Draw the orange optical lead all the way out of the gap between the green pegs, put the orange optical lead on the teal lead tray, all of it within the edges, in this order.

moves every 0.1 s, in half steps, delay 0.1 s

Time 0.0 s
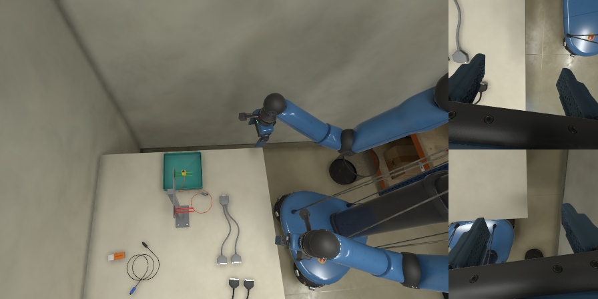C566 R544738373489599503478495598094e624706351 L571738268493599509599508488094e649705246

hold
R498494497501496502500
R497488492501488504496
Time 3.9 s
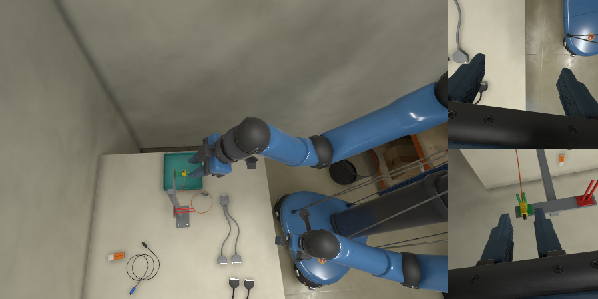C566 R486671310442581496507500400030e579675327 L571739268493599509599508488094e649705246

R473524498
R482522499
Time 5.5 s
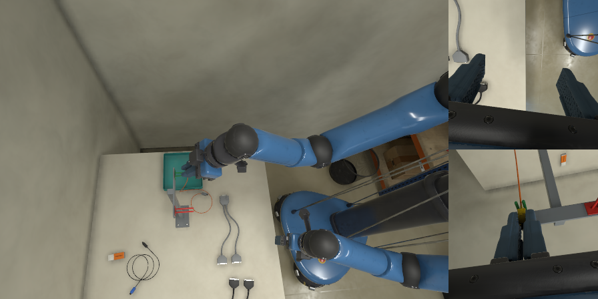C566 R481677310442581496507500400009e579675327 L571739267493599509599508488094e649705246

R552478509500502503500 L503496500501500502500
R547468512 L500494500
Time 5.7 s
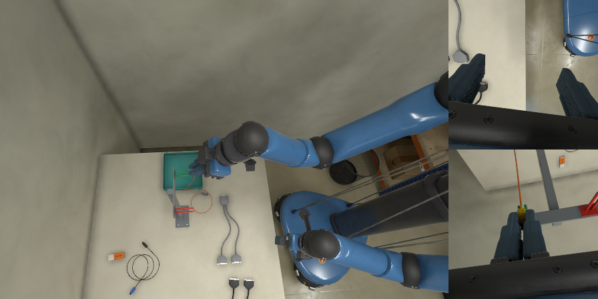C566 R487675311441580495507500400009e581678328 L571738268493599509599508488094e649705246

R531446522502504503500 L500496500500500503500
R514426535502506506500 L500496500500500503500
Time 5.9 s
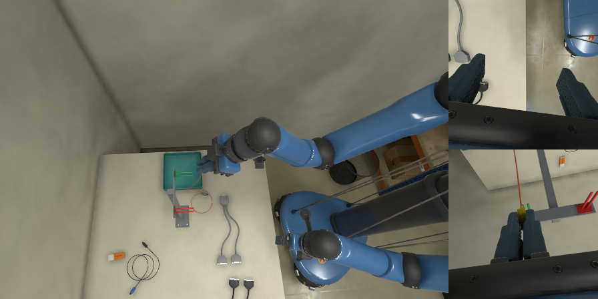C566 R492671312440580496506500400009e583680328 L571738267492599510599509488094e649705246

R501412542503506510500 L500496500
R497406542502506513500 L500494500501500502500
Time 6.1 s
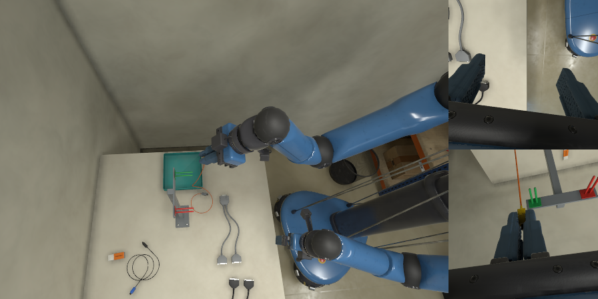C566 R493662316437578498504501400009e581678328 L571737267491599509599510488094e650705246

R496402541502506516500 L498494501501500504500
R496398538503506518500 L500494500
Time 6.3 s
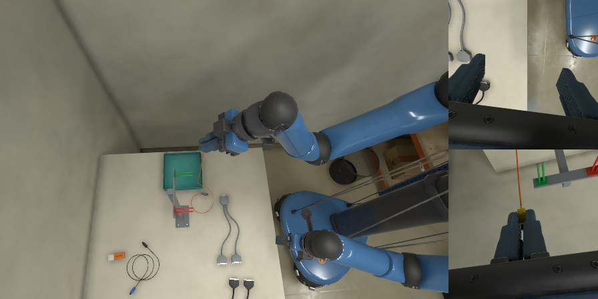C566 R493654320434575500502502400009e578674329 L571737268491599510599510488094e650706245

R498396531503506520500 L502494499501500502500
R498396524501506522500 L500494500502500503500
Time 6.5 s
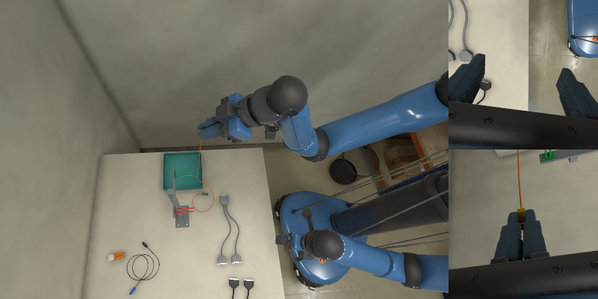C566 R492640325428570503499503400009e574670330 L571736268489599510599512488094e650706245

R498394517501506522500 L500494500501500504500
R498392511503504520500 L500492500
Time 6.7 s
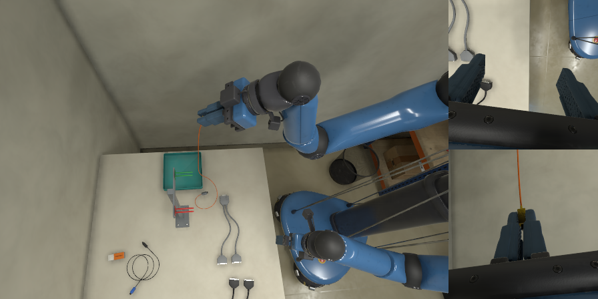C566 R492632327424565504498503400009e571665330 L571736268488599511598513488094e651706245

R500394507502504519500 L500492500500500503500
R500396503500506517500 L498492501501500504500
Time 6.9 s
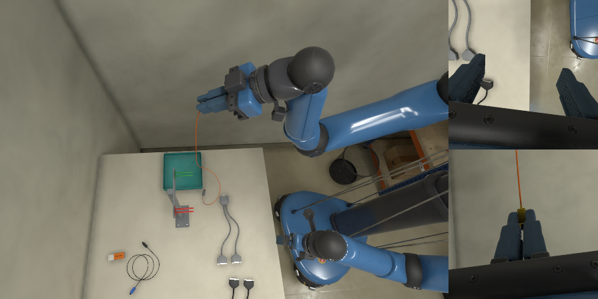C566 R492620328419559506496504400009e568660330 L571735268487599511598514488094e651706245

R495402504502506513500 L500494500
R489412506503504508500 L500492500502500503500
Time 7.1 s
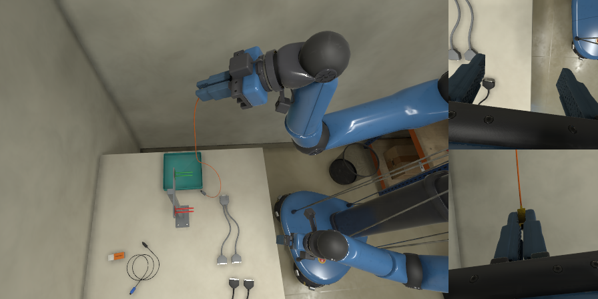C566 R492606329415553508493504400009e565653328 L571734268485598511598516488094e652706245

R482436509503504500500 L500492500
R477462512502504496500 L498494501500500503500
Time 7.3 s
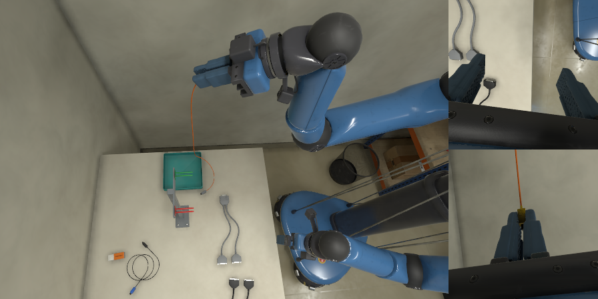C566 R490597329415551510491505401009e562645328 L571733268484598512598517488094e652706245

R476478515501502494500 L498494501500500503500
R476486515501502492500 L500494500501500504500
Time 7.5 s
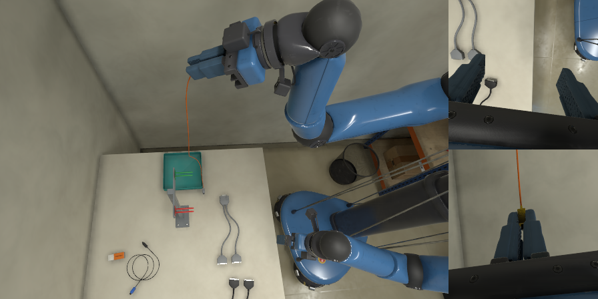C566 R488594331416553512490506401009e561639328 L570733268483598512598518488094e652706245

R475490514500502490500 L500492500
R475492514502500489500 L500494500501500502500
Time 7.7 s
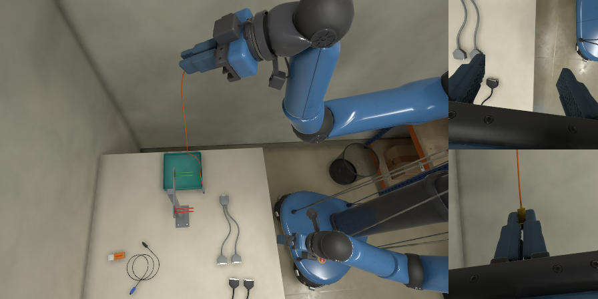C566 R485592333418556513489507401009e560636329 L570732268482598512597520488094e653706245

R474496515502500489500 L500494500501500502500
R472498516500502487500 L500494500500500503500
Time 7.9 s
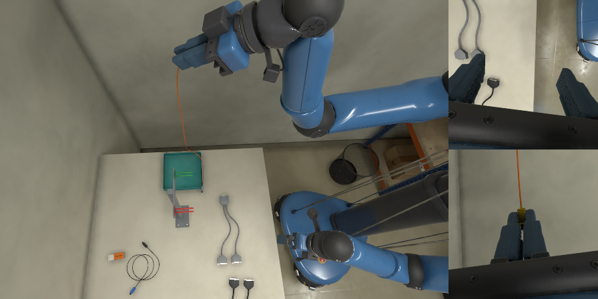C566 R482592334421560513490508401009e559631330 L570731268481597512597520488094e653706245

R472498516499502488500 L500494500500500503500
R472498516500500490500
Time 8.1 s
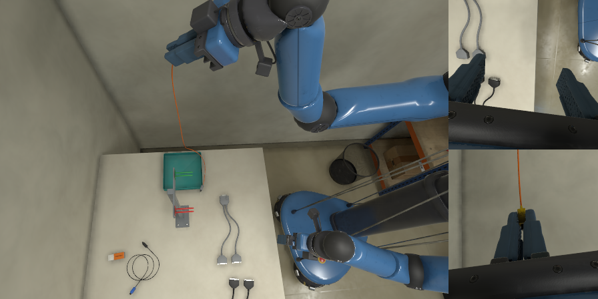C566 R478591336424564514489508401009e558627332 L570731268480597512597521488094e653706245

R470498517500500490500 L500496500501500502500
R470496517502502489500 L500496500
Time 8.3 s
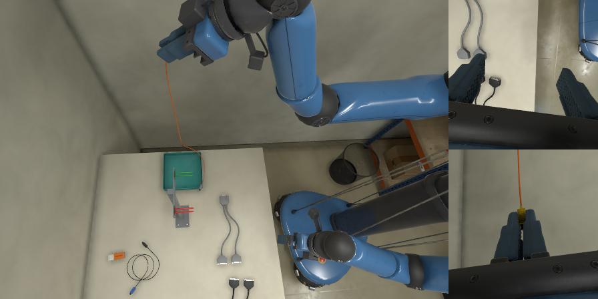C566 R475592338427567514489509401009e558623333 L570730268480597512597522488094e653706245

R474496515502502489500 L500496500501500502500
R477498512502500489500
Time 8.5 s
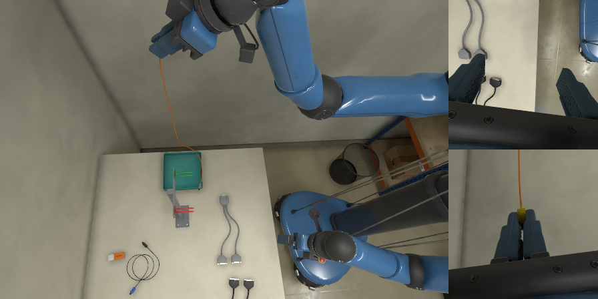C566 R472591340430570515489510401009e557618335 L570730268479597513597522488094e653706245

R482498509500500490500
R488498507500500493500
